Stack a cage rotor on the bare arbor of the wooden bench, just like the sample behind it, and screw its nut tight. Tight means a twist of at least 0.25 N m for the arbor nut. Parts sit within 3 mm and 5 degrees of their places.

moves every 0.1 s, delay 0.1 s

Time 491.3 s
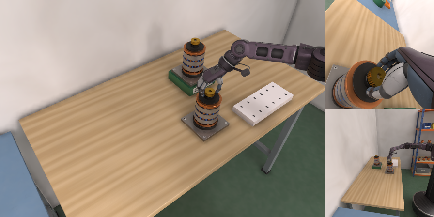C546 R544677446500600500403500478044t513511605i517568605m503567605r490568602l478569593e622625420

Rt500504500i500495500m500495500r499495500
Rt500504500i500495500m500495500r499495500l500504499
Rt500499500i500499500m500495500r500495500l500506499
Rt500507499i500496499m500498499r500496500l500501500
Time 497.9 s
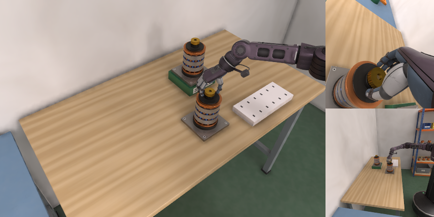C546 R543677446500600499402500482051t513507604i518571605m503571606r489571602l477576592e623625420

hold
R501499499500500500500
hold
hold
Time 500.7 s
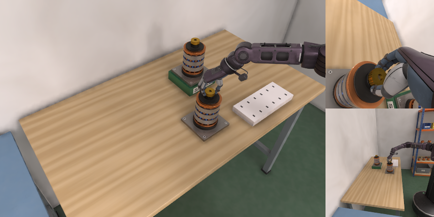C546 R543677445500600500400500505032t507517604i519560605m504563606r489555602l476556592e627622421

R500499501501513500500t513536485
R500499501500509500500
R500500499500500500500t515536485r501499500
hold
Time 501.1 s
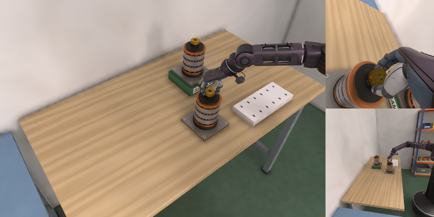C546 R543677445500600500402500520031t506518604i519560605m504563606r489553602l476556592e628621421

Rt516536485
hold
Rt516536484r500499499
Rt515536486m500486496
Rt507518496i498491498m500493498r500499500
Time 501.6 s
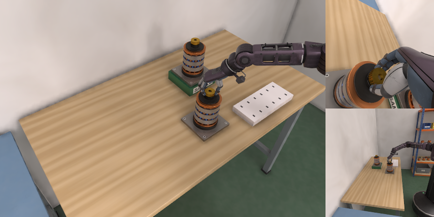C546 R543677445500600500402500517031t510517604i519560605m503563606r489554602l476556592e628621421

R500499499t498500500i500501500m501500500r500500501
R500498500t498498500i500502500m500502500r500502500l500503500
Rt499496499i500504500m500504500r500505500l500505500
R502496497t501489499i500511500m500511499r500515500l499516500
R504493493t503485499i499516499m500512499r500519500l500517500
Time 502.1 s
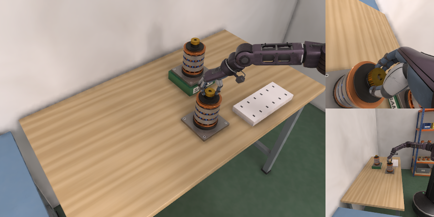C546 R543677445500600500402500518037t509514604i520563605m503565606r489556602l476559592e628621421

R507486489t503491501i498510500m500506500l501512499
R510478486t503498501i498503500m500501500
R511468484i499498500l501501500
R512461483
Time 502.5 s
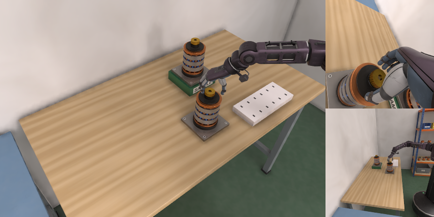C546 R546672442500600500402500518061t512502604i518576605m503575605r489574602l477575591e632619422

R511460483
R510464485
R507475489
hold
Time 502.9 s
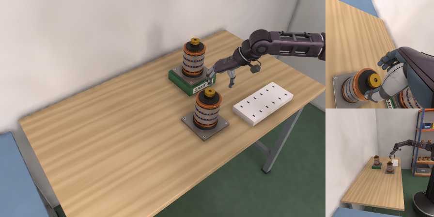C546 R550658436500600500402500519058t513504605i518574605m503574605r489575602l477576591e639615422

R501497498
hold
hold
hold
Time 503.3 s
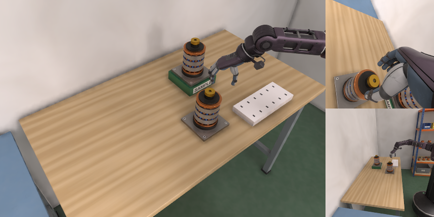C546 R551655435500600500402500518058t513504605i518574605m503574605r489575602l477576591e640615422

hold
hold
R499499498
hold
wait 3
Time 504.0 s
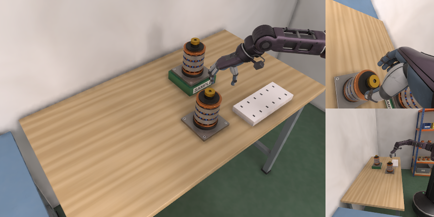C546 R551655435500600500402500518058t513504605i518574605m503574605r489575602l477576591e639615422

hold
hold
hold
hold
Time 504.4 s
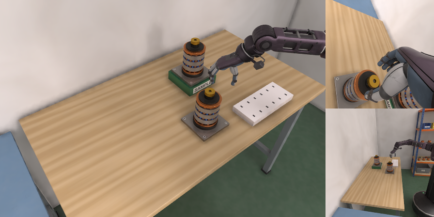C546 R551655435500600500402500518058t513504605i518574605m503574605r489575602l477576591e639615422

hold
hold
hold
hold
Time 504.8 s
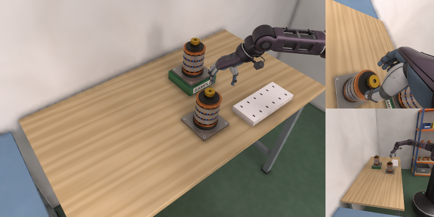C546 R551655435500600500402500518058t513504605i518574605m503574605r489575602l477576591e639615422

done
